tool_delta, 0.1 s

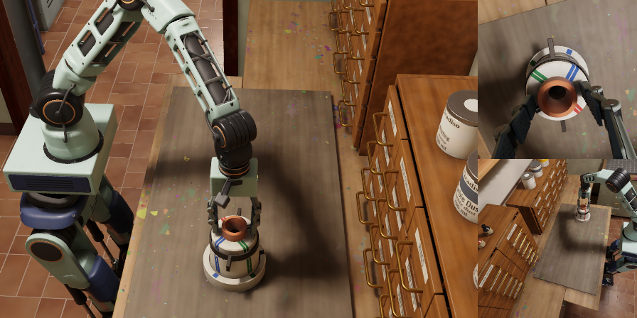R -10 1020 841, 0 100 0, -100 0 3, 72. Base. Camera 1204, 0 70 72, 100 0 0

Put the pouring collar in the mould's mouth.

R498503470500500500538 B500500500
